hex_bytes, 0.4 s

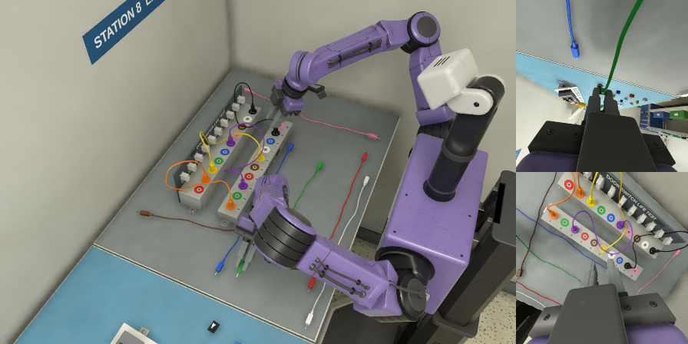R 45 917 973, -37 93 7, -33 -20 92, 21. L -41 1066 592, -37 72 -59, 90 11 -42, 11. Base. Camera 1149, 0 76 65, 100 0 0

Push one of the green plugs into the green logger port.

800800800800800800C777B96FB50778EAB1578FFF800800800
